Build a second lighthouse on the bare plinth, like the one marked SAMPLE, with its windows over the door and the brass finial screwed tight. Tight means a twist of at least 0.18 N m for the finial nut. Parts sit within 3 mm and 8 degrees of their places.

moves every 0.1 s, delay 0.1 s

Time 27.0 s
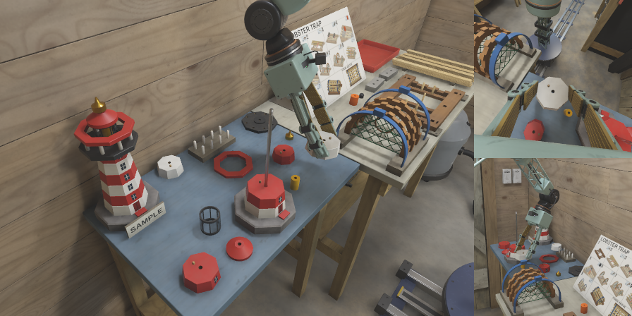C541 R557633426549585479463499407083e604486423

R481459483501466498500
R480458484501466498500
R480458483501465499500
R480458483501465499500
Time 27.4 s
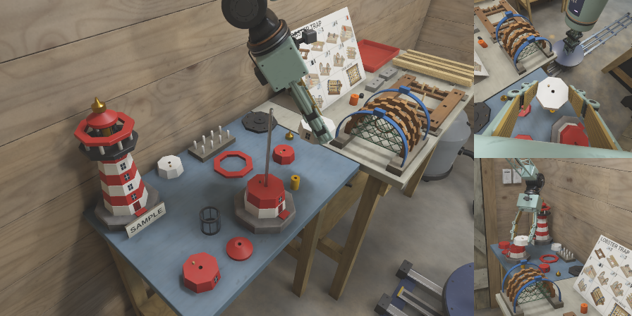C541 R549616420554584504510499400083e603482406

R480458483502465499500
R480458484502466499500
R480458483501466500500
R480458483501466500500
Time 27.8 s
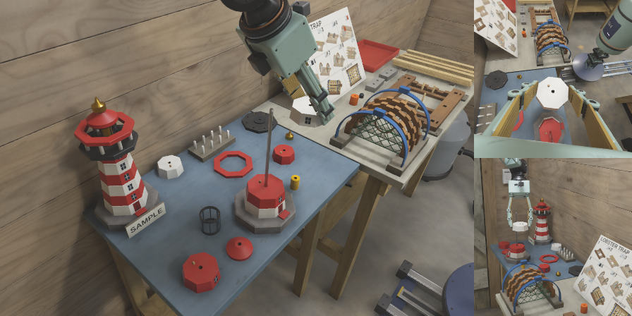C541 R541599414546584529555499416083e606474389

R480459483501466500500
R478461482502466500500
R477463481501466501500
R474470479501466501500
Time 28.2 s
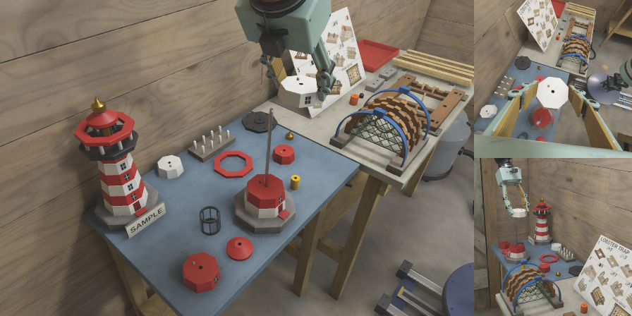C541 R533583407528583548587499451083e614462376

R471478476500466501500
R471491475500470501500
R475503478500476501500
R482511486500483502500
